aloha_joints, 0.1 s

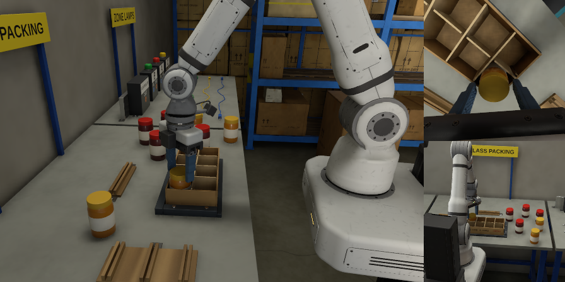R joints -6 23 124 0 33 -46, 486 47 96, 1 0 -100, -79 62 -1, 62. Torso joints 503. Base. Camera 313 702 479, 13 -90 -41, -99 -16 2
[-0.108, 0.397, 2.160, 0.004, 0.571, -0.804, 0.56, 0.503, 0.000, 0.000, 0.000]

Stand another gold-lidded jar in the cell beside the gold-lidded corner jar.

[-0.145, 0.394, 2.080, 0.003, 0.655, -0.765, 0.56, 0.503, 0.000, 0.000, 0.000]
